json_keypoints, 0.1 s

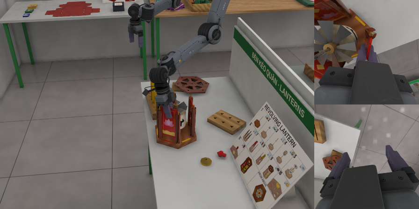R 260 -293 268, 0 0 -100, 0 -100 0, 94. L 505 374 177, -13 23 -97, 88 47 0, 7. Base. Camera 1315 1424 1080, -49 -69 -54, -81 58 -2
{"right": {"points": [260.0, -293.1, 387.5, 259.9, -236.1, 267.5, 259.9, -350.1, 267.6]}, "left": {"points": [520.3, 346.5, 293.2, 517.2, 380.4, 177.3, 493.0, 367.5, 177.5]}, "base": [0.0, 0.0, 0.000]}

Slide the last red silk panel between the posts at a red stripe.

{"right": {"points": [260.2, -293.1, 387.6, 260.1, -236.1, 267.6, 260.1, -350.1, 267.6]}, "left": {"points": [519.9, 346.5, 274.3, 516.0, 379.8, 158.4, 494.2, 368.2, 158.4]}, "base": [-0.1, -0.2, 0.000]}
